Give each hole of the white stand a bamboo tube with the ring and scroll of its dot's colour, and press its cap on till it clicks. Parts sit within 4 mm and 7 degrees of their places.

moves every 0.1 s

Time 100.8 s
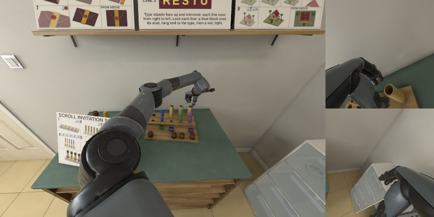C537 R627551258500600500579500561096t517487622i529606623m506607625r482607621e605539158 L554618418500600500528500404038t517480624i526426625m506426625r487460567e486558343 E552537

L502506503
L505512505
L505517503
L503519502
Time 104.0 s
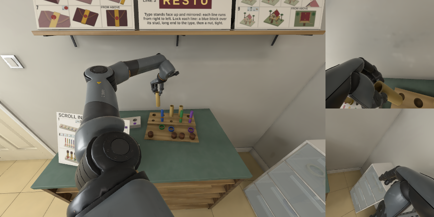C537 R627551258500600500579500561096t517487622i529606623m506607625r482607621e606539158 L488596418500600500568500427022t516471623i525433625m506432624r487458557e442539336 E552537

L449502488499490500500
L450502487500490500500
L450502486500489500500
L451503484499489500500
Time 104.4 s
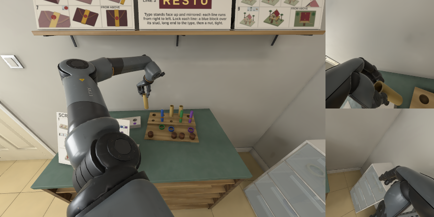C537 R627551258500600500579500561096t517487622i529606623m506607625r482607621e606539158 L466597413500600500579500439022t516471623i525433625m506432624r487458557e431532327 E552537

L452505483499490501500
L459513485500492501500
L467522489500493500500
L479529493499495500500
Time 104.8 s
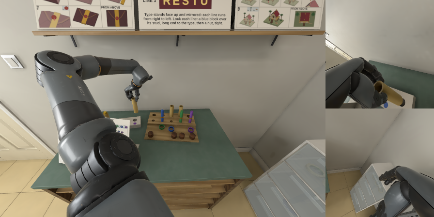C537 R627551258500600500579500561096t517487622i529606623m506607625r482607621e606539159 L448604407500600500586500450022t516471623i525433625m506432624r487458557e426526321 E552537

L488532496
L495528498t505470488r500499499
L498520500
L500512499
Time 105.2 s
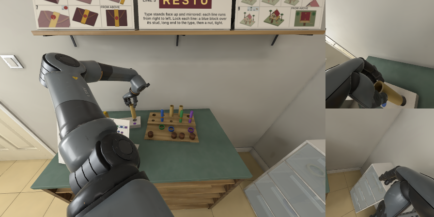C537 R627551258500600500579500561096t517487622i529606623m506607625r482607621e606539158 L444616405500600499587500451022t517471623i525433625m506432624r486457556e427528322 E552537

L500505499
hold
hold
hold
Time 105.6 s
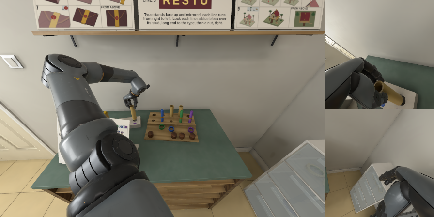C537 R627551258500600500579500561096t517487622i529606623m506607625r482607621e606539158 L444617405500600499587500451022t518471623i525433625m506432624r486457556e427529323 E552537

L501505500502499501500
L501511500
L501512500502499501500
L500510500
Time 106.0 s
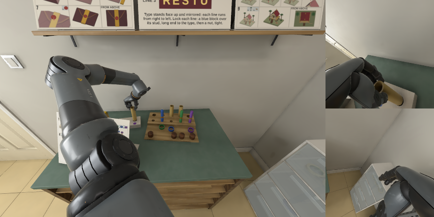C537 R627551258500600500579500561096t517487622i529606623m506607625r482607621e606539158 L444621405498600502588502453022t518471623i525433625m506432624r486457556e428530324 E552537

L500509500
L500510499
L500512499
L500512500
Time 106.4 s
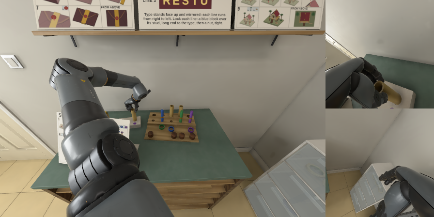C537 R627551258500600500579500561096t517487622i529606623m506607625r482607621e606539158 L444626405498600502588502453022t518471623i525433625m506432624r486457556e429532326 E552537

L499507500
hold
L500500500t503470488m500516493
hold
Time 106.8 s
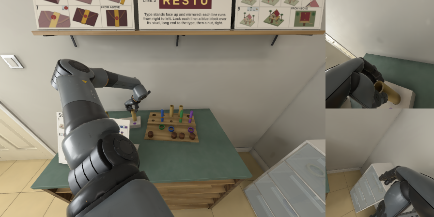C537 R627551258500600500579500561096t517487622i529606623m506607625r482607621e606539158 L444627405498600502588502453022t517471623i525433625m506432624r486457556e429533326 E552537

Lt502477492i499513496m500512495
L500501500t501492498i500504499m500504499
L500502500t500501500i500499500m500499500
Lt500501500i500499500m500499500
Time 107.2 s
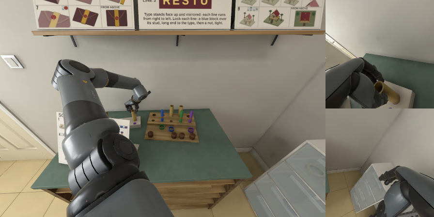C537 R627551258500600500579500561096t517487622i529606623m506607625r482607621e606539158 L444628405498600502588502453026t517473623i526431625m506431624r486457556e429533326 E552537

Lt500501500i500498500m500498500
Lt500501500i500498500m500498500
Lt500507500i501495500m500495500r500501502
Li500495500m500495500r500501505
L500498499t500505500i500497500m500497500r500501505
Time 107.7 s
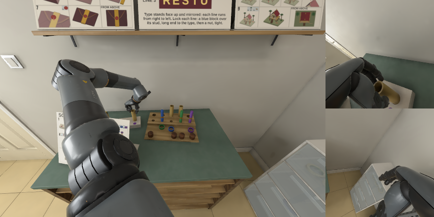C537 R627551258500600500579500561096t517487622i529606623m506607625r482607621e606539158 L444628405498600502588502453037t517479623i526426625m506425624r487458559e429533326 E552537

L500488499i500501500m500501500r500501505
L503478499t500503500i500498500m500499500r500501505
L517481493t500507500i501494500m500495500r500501505
L532490485500499500500m500494500
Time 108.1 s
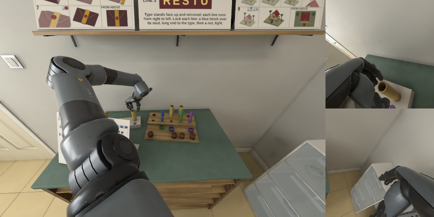C537 R627551258500600500579500561096t517487622i529606623m506607625r482607621e606539159 L449621403499600502588502453045t517484623i526422625m506423625r487459566e428531325 E552537

L543500481500498500500
L548506481499497500500i500499500
L549509482499497500500
L549509483
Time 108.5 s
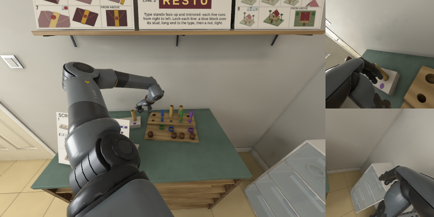C537 R627551258500600500579500561096t517487622i529606623m506607625r482607621e605539158 L470623395499600502590502456050t517487623i527420625m506420624r487459566e432535329 E552537

L550509484500498500500
L550510484500497500500
L551509486500498499500e528520518
L551509487499498499500
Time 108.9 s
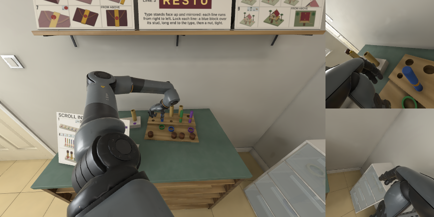C537 R627551258500600500579500561096t517487622i529606623m506607625r482607621e606539158 L493627388499600502591501459050t517487623i527420625m506420624r487459566e442545337 E552537

L551509489500498500500
L551510489500498500500
L552509491500498500500
L552509492500498500500
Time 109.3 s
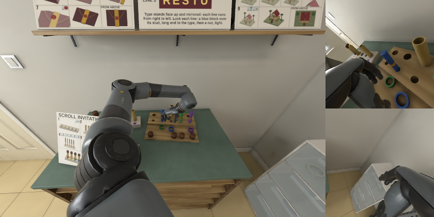C537 R627551258500600500579500561096t517487622i529606623m506607625r482607621e606539158 L515631384499600501593501463050t517487623i527420625m506420624r487459566e458555343 E552537

L552509493500497499500
L552509495
L552509496500498499500
L551509497500498500500
